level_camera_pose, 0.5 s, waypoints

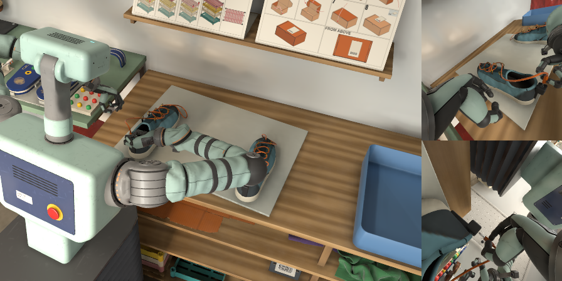R -228 994 1039, -64 20 74, -74 6 -67, 0, tips 17 30 91, 16 44 91, 6 38 52. L -295 985 1137, 17 88 -44, -76 -17 -63, 6, tips 15 -26 91, 15 -53 92, 5 -37 62. Base. Camera 1123, 4 70 72, 100 -5 0
R443749510436520574426506433000t500500500i500500500m500500500 L426746534517588456424483437006t500500500i500500500m500500500 B500500500

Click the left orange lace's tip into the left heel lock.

R443750510436520574426506433000t501508496i501493495
